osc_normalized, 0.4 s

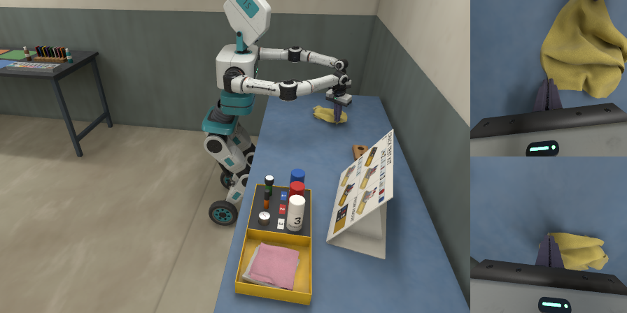R 621 -141 42, 12 16 -98, -79 62 0, 2. L 646 64 15, 8 -14 -99, -88 -47 0, 3. Base. Camera 345 -1793 888, -15 81 -57, 98 17 -1

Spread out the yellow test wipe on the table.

[0.000, 0.000, 0.000, 0.000, 0.000, 0.000, 1.00, 0.000, 0.000, 0.000, 0.000, 0.000, 0.000, 1.00, 0.000, 0.000, 0.000]
